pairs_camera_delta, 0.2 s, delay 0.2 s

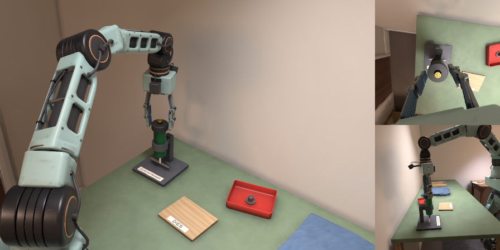R -95 -11 1282, -3 86 51, 96 17 -23, 67. Base. Camera 1668, 3 -85 -52

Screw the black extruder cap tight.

position x=+0 y=+1 z=-1 rotation rx=+1.2 ry=-40.4 rz=-24.3 | base forward=+0 left=+0 turn_left=+0.0
